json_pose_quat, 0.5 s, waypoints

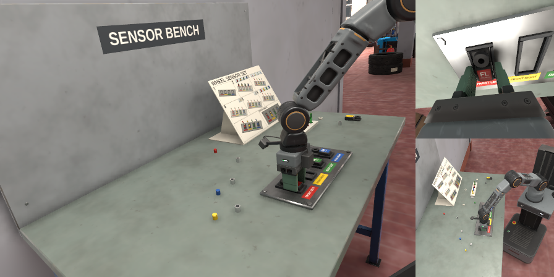R 513 -243 31, -1 0 -100, -90 -43 0, 39. Base. Camera 962 292 435, -34 -87 -34, -90 41 -13
{"arm": {"position": [0.513, -0.243, 0.031], "rotation": [0.001, 0.846, -0.533, -0.003], "gripper": 0.039}, "base": [0.000, 0.000, 0.000]}

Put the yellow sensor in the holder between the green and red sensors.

{"arm": {"position": [0.484, -0.259, 0.066], "gripper": 0.046}}
